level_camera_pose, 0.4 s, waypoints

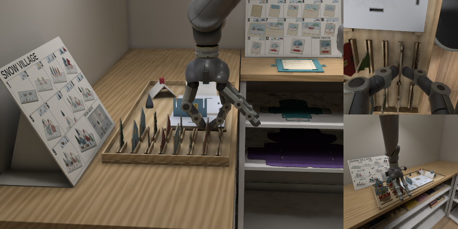R 84 471 1393, 0 100 0, 99 0 -12, 5, tips 0 -16 175, 30 122 159, 0 12 177, -30 124 157. Base. Camera 531, -1 31 95, 100 2 0
R521618598500600500599500488005t500500500i500500500m500500500r500500500 B500500500

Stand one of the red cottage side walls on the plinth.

R521618598500600500599500488007t500501501i500502497m500500501
